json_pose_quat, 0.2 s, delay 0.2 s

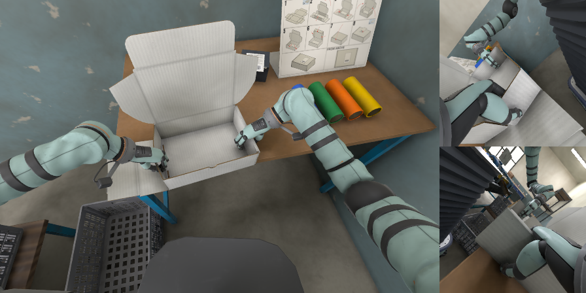R 465 -66 817, -6 23 -97, -29 93 24, 18, tips 11 19 104, 17 50 104, 4 47 104. L 369 191 831, 0 0 -100, -36 93 0, 0, tips 13 -34 104, 17 -44 105, 2 -41 105. Base. Head 2 50. Camera 138 4 1336, 53 2 -85, 3 -100 0
{"right": {"position": [0.465, -0.066, 0.817], "rotation": [0.012, 0.150, -0.982, -0.118], "gripper": 0.018, "thumb": [0.011, 0.019, 0.104], "index": [0.017, 0.050, 0.104], "middle": [0.004, 0.047, 0.104]}, "left": {"position": [0.369, 0.191, 0.831], "rotation": [0.002, 0.184, -0.983, 0.002], "gripper": 0.000, "thumb": [0.013, -0.034, 0.104], "index": [0.017, -0.044, 0.105], "middle": [0.002, -0.041, 0.105]}, "base": [0.000, 0.000, 0.000], "head": [0.030, 0.870]}

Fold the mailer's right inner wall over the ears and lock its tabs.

{"right": {"position": [0.465, -0.066, 0.810], "rotation": [0.019, 0.149, -0.981, -0.121], "gripper": 0.016, "thumb": [0.012, 0.019, 0.104], "index": [0.017, 0.050, 0.106], "middle": [0.004, 0.045, 0.105]}, "left": {"position": [0.372, 0.185, 0.833], "rotation": [0.002, 0.183, -0.983, 0.000], "thumb": [0.013, -0.045, 0.100], "index": [0.017, -0.037, 0.102], "middle": [0.003, -0.036, 0.103]}}
